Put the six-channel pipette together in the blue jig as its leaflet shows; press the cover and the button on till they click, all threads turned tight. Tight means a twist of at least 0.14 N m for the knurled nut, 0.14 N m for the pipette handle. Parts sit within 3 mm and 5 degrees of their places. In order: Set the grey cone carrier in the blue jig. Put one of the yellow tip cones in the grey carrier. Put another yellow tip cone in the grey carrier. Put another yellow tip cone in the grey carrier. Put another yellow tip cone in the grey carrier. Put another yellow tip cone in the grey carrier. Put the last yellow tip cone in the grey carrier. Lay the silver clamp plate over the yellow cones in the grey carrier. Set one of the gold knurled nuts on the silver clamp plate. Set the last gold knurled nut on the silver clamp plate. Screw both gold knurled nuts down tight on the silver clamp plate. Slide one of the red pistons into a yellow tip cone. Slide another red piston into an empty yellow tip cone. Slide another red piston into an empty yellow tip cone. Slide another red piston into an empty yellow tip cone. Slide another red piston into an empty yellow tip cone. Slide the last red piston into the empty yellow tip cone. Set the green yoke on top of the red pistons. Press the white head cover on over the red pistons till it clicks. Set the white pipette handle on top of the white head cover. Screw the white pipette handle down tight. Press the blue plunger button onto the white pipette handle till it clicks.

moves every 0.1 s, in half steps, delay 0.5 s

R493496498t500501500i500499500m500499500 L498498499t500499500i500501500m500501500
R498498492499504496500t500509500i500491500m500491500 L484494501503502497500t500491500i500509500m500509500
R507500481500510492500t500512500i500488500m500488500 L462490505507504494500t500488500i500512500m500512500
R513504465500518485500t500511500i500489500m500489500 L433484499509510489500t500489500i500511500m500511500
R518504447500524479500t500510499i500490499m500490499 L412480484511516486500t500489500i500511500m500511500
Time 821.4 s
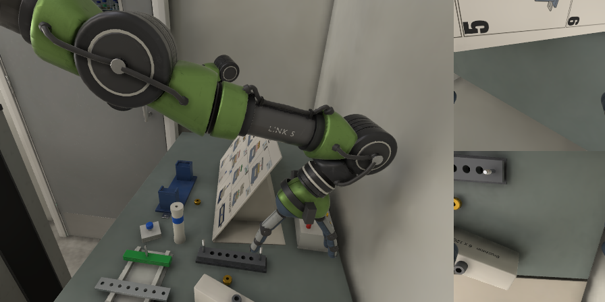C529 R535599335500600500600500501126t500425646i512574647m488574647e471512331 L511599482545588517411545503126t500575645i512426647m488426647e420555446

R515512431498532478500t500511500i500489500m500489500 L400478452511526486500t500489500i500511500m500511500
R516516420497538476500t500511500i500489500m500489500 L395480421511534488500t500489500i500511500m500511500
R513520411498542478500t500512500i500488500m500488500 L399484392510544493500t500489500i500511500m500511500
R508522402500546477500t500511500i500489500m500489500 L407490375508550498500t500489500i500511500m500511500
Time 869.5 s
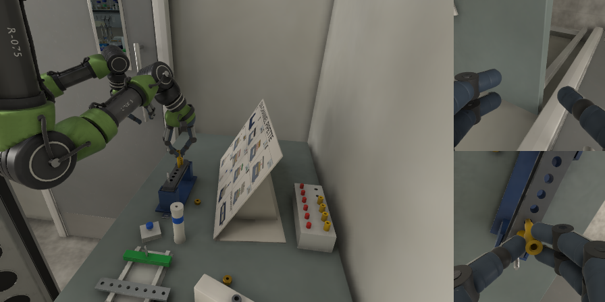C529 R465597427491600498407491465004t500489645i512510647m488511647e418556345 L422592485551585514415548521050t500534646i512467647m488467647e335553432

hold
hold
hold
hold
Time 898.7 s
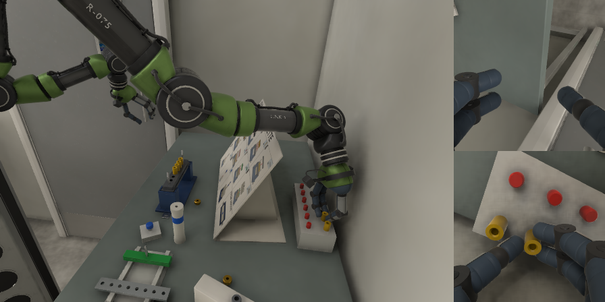C529 R568614375501600498464502593007t500487646i512511647m488512647e480536371 L422592485551585514415548521050t500534646i512467647m488467647e335553432

R498484499t500503499
R496462499
R496430499
R496396501
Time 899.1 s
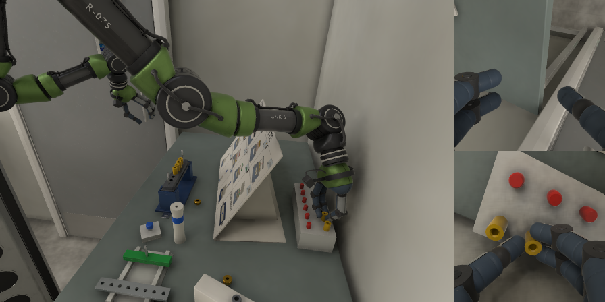C529 R567614375501600498464502593005t500489645i512509647m488512647e480536371 L422592485551585514415548521050t500534646i512467647m488467647e335553432

R487368506501498496500
R474346514500496494500
R456338523501492490500
R442332531500486487500
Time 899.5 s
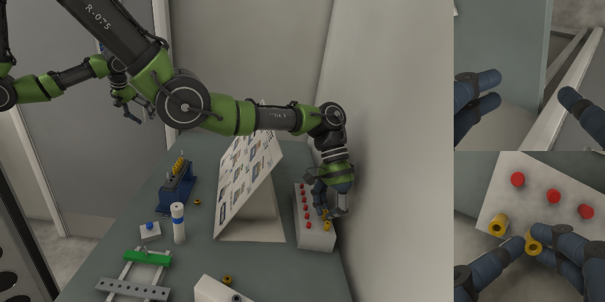C529 R567611375501600498464502593005t500489645i512509646m488512646e479537370 L423592485551585514415548521050t500534646i512467647m488467647e335553432

R429336539500478483500
R418342545497470480500
R406352549493460476500
R395364552492450476500
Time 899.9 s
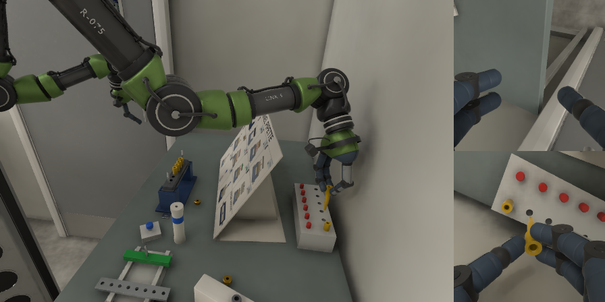C529 R566589376504600499463503593005t500489645i512509646m488512646e475540370 L423592485551585514415548521050t500534646i512467647m488467647e335553432

R386388553488440479500
R380418551484434484500
R374456551480428491500
R366492550479422499500
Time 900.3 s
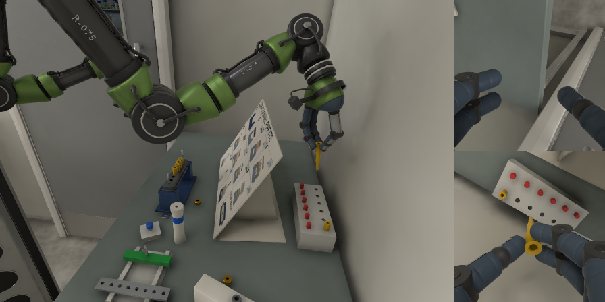C529 R555563382514599499452507587005t500489645i512509646m488512646e466545371 L422592485551585515415548521050t500534646i512467647m488467647e335553432

R357526549478420507500
R352554545481420512500
R351576543483424517500
R353592539488430521500
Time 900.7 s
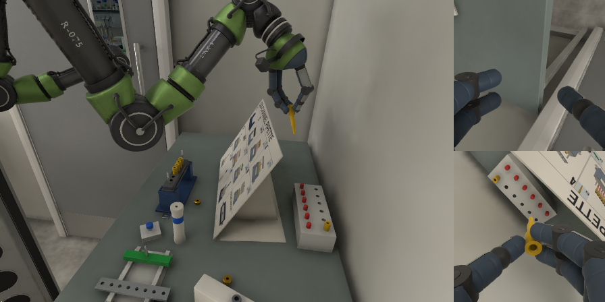C529 R537545391526597499428520566005t500489645i512509646m488512646e454550372 L422592485551585514415548521050t500534646i512467647m488467647e335553432

R355600538492436523500
R358606537494442523500
R360608535496450522500
R363612534499456521500
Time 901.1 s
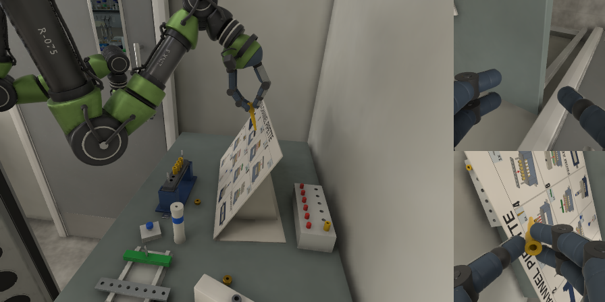C529 R514549399523597499406523525005t500489645i512509646m488512646e436555365 L422592486551585514415548521050t500534646i512467647m488467647e335553432

R370610532500462519500
R382606528501470515500
R405592522502480511500
R435578515501490509500
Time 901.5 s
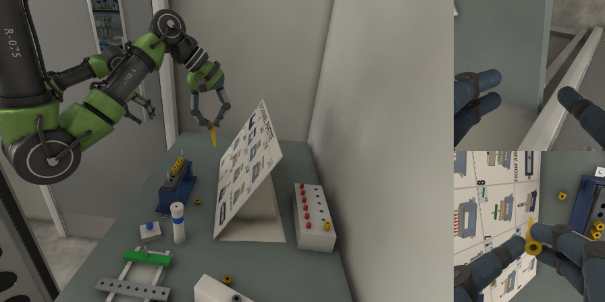C529 R490565406512599499401512489005t500489645i512509646m488512646e418556351 L422592485551585514415548521050t500534646i512467647m488467647e335553432

R463556508
R484532503501498503500
hold
hold
